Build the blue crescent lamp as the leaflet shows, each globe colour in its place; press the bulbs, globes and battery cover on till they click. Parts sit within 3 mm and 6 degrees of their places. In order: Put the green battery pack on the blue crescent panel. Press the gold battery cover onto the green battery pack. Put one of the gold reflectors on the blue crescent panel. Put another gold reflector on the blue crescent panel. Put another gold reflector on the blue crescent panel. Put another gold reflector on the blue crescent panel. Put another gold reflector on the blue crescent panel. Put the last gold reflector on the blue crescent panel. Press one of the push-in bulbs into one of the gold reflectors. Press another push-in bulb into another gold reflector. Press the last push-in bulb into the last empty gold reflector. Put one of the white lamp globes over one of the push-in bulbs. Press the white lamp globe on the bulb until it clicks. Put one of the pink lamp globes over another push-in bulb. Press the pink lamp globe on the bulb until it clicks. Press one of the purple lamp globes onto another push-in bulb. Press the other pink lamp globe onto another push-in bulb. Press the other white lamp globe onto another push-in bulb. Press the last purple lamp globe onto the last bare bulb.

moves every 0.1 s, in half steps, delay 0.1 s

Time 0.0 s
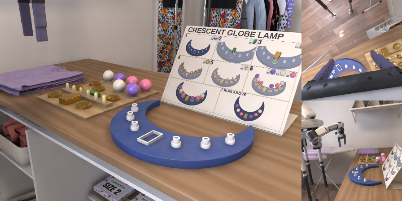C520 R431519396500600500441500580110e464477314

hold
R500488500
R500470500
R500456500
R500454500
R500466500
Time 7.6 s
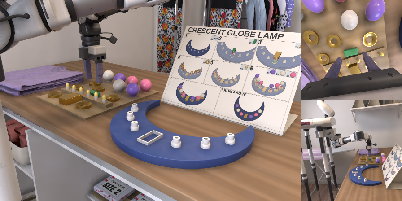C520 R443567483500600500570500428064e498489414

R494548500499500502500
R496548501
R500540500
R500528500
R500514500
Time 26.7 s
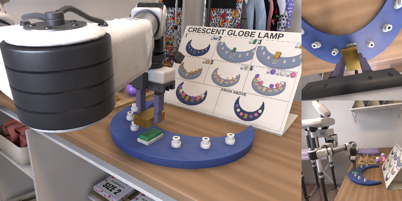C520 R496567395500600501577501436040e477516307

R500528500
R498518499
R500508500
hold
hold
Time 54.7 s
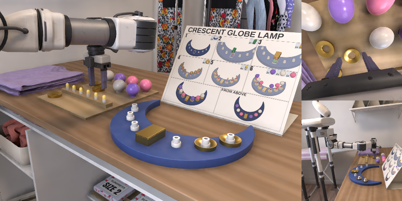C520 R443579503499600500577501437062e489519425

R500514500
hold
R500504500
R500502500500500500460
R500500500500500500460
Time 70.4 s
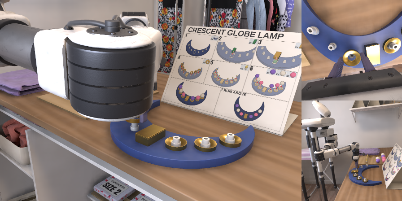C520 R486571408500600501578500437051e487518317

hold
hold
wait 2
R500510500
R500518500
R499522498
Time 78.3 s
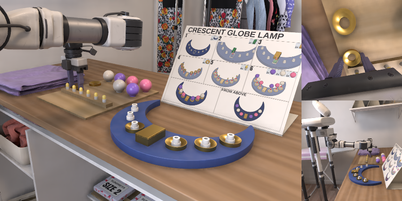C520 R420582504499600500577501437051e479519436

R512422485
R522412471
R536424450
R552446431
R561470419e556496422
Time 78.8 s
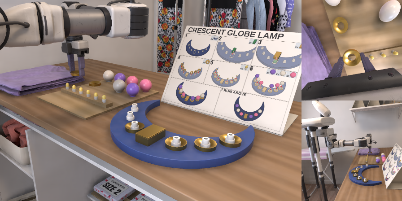C520 R425563498499600501578501437051e485510430

R565486414
R565496412
R568502411
R568502411
R565502412
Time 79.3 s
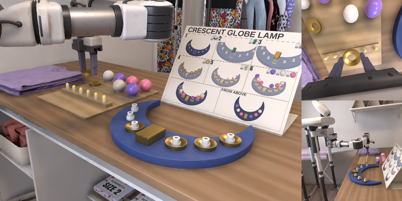C520 R442559476499600501578501437051e500509406

R565500412e527510387
R567500413e519512385
R568500411
R566500410
R565500412
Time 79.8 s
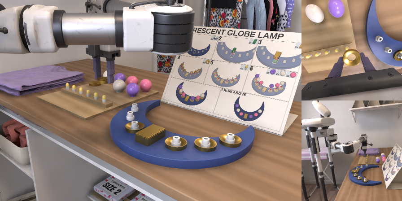C520 R460559452500600501578501437051e506512375

R567502414e483514379
R564508418498502499500e477516388
R556518422e471518401
R546532438
R532540457
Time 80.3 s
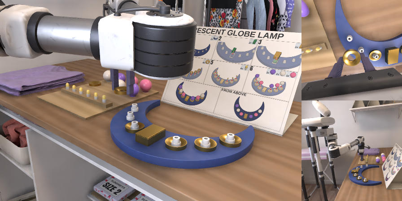C520 R477561430500600501577501436051e501515344

R516544478
R504542493
R500530500
R500518500
hold
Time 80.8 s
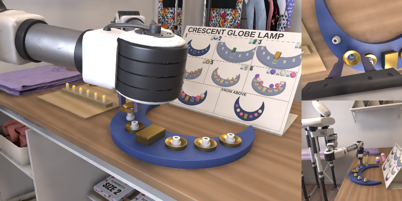C520 R481571424500600501577500436051e497521336

R500502500
hold
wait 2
R500508500
R500516500
R500522500
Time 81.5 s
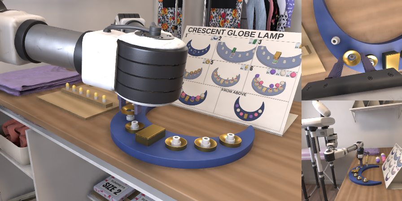C520 R481573424500600501577500436051e497521335

R500522500
R500520500
R500516500
R500508500
hold
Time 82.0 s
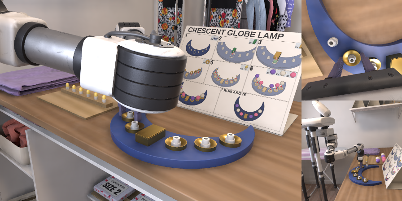C520 R481578424500600501577500436051e497524335

R500502500
hold
hold
R500502500500500500511
hold
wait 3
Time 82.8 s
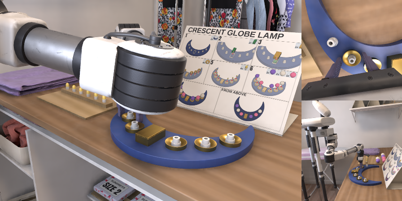C520 R481578424500600501577501436062e497524335

hold
R499478504
R494456513
R480452542
R466462574e535486592
R459476590e534496611
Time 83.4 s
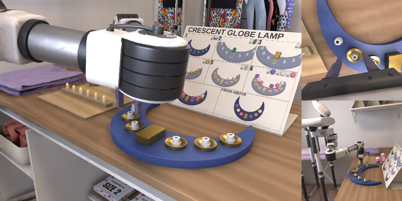C520 R480571428500600501577501436062e499520340

R455488596
R455496598
R455500596
R457502596
R457500596
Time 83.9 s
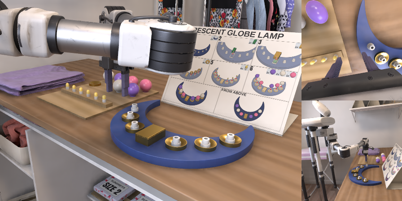C520 R468568453500600500577500436062e506519372

R455500596
R455500596
R455500596
R455500596
R455500596e462502593
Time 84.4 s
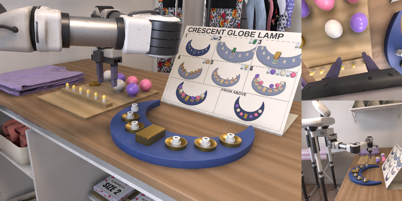C520 R456568479499600500577501436062e501517401

R457500596
R457500596
R458500594
R459504590
R462510585502498501500
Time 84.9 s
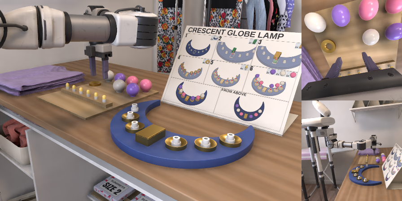C520 R444568504499600499577501436062e488516426

R468520572
R476528558
R487534534
R496534515
R501526504
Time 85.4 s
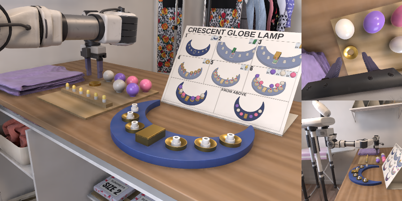C520 R435574521498600499578501437062e475517440

R500518500
R500510500
hold
hold
hold
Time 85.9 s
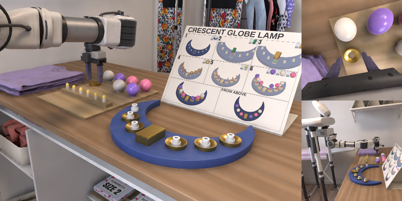C520 R435578522498600500577501437062e475519440

hold
R500508500
R500516500
R500518500
R500512500
R500506500
R500504500
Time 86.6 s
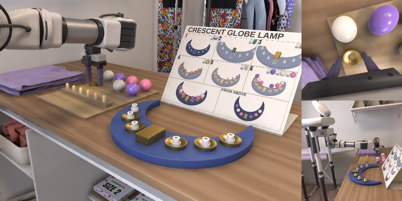C520 R435581522498600500577501437062e475521440

R500502500500500500460
R500500500500500500460
R500500500500500500460
R500500500500500500460
R500500500500500500490
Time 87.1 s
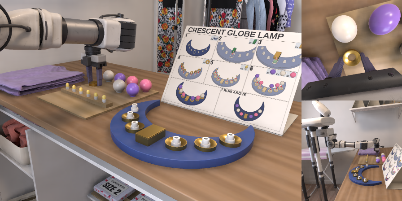C520 R435582522498600500577501437051e475521440

R500500500500500500490
R500500500500500500490
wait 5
R500478500
R501452498
R508426486
R516416471
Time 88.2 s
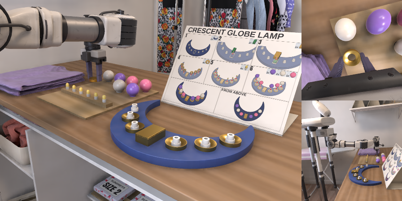C520 R435575521498600500577501437050e475518440

R530422452e542470460
R539442434e553486444
R547466419
R551484412
R553496411
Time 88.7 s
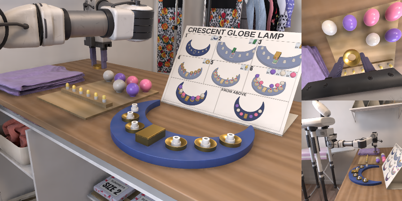C520 R445559505499600501578501437050e487512428

R554500409
R554502409
R552502408
R552502408
R553502411e529512400
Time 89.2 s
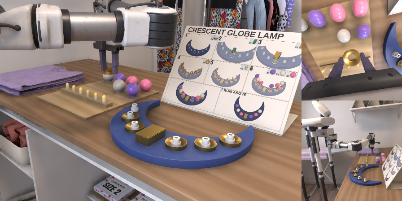C520 R459559481499600501578501437050e500513404

R553500411e521494398
R553500411e519474391
R554500409
R552506408
R550508416
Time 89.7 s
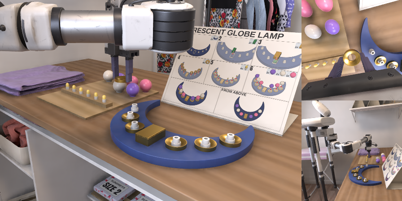C520 R474559457499600501578501437050e506511376

R546518423
R535532439
R524542459
R512544478
R504538493
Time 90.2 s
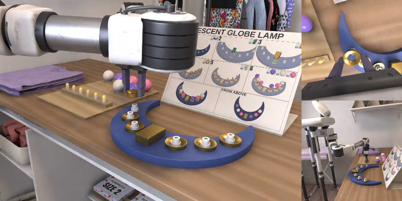C520 R483566441499600501578501437050e504514354

R500528500
R500518500
hold
R500502500
hold
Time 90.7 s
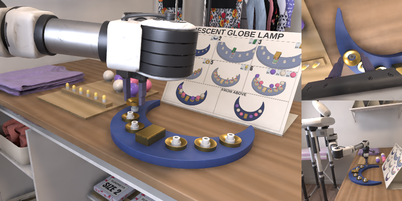C520 R484572441500600501578501437050e503517353

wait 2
R500508500
R500518500
R500522500
R500522500
R499518498e498514499
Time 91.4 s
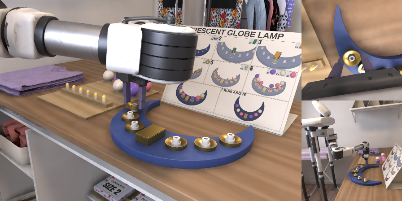C520 R483575441499600501577501437050e503519353

R501514498e498514499
R500508500
R500504500
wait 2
R500500500
hold
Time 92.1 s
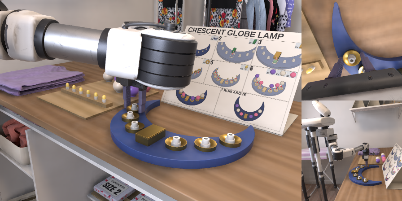C520 R483578441499600501577501437050e503521352

hold
hold
R500500500500500500512
hold
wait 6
R499478502
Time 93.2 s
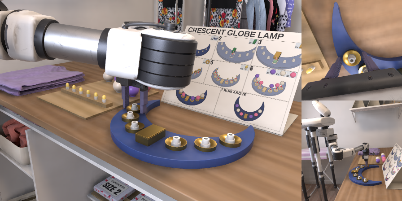C520 R483578441499600501577501437062e503521352

R495454505500500500462
R479434515
R462426527
R441442542
R427468555
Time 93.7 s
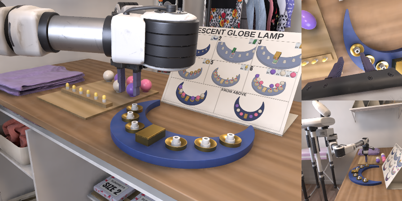C520 R478564445500600501577501437044e505514357

R422490558
R425506554
R436520545
R451530536e497520555
R470536521
